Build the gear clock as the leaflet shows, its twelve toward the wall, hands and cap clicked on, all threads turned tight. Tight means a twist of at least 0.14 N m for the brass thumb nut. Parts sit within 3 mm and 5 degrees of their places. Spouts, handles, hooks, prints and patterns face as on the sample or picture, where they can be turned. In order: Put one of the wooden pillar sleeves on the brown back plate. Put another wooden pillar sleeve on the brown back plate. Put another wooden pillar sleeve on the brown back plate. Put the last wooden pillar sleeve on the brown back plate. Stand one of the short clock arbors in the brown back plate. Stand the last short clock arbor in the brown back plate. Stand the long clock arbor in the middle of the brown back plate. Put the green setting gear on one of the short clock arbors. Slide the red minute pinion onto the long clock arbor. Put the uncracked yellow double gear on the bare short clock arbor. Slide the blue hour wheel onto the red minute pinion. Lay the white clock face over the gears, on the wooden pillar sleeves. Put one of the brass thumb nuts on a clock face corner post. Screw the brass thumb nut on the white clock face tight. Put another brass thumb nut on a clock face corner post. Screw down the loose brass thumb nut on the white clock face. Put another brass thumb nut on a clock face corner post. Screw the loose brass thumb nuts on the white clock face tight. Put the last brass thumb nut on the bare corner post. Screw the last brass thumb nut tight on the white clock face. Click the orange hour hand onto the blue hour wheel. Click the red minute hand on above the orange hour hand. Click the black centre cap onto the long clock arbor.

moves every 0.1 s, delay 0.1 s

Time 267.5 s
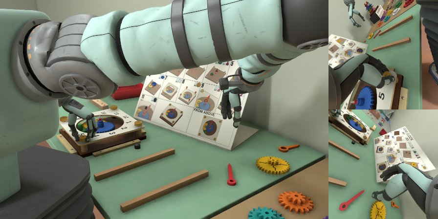C521 R541579437500600500480500598042t513512605i520566605m506566606e543507347 L439602463500600500401500516015t522477604i520450605m505450604e360521496

L499498500500511500500t487473488i498513494
Lt486474489i498513495m500510496
Lt484475489i498512495m500509496
hold
Lt484475489
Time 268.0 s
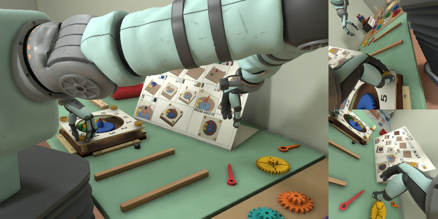C521 R541579437500600500480500598042t513512605i520566605m506566606e543507347 L439602463500600499405500531015t521477604i520449605m504450604e364514496

L500499500t491480493i499510497m501507497
Lt496493499i500503499m500502499
L500500500t500501500i500499500m500499500
Li500499500m500498500
Lt498501500i500498500
Lt497502500i500498500m500497500
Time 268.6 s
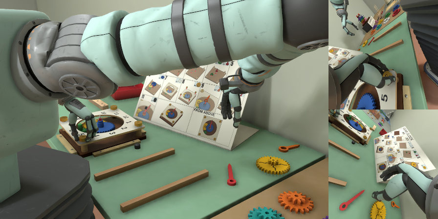C521 R541579437500600500480500598042t513512605i520566605m506566606e543507347 L439603463500600499405500532019t524479604i520447605m504449604e365514496

Lt496505500i500494500m500493500
Lt492511500i500489500m500487501
Lt490510500i500490500m501489501
Lt493504501m501493501
Lt497499500i500497500m501497500
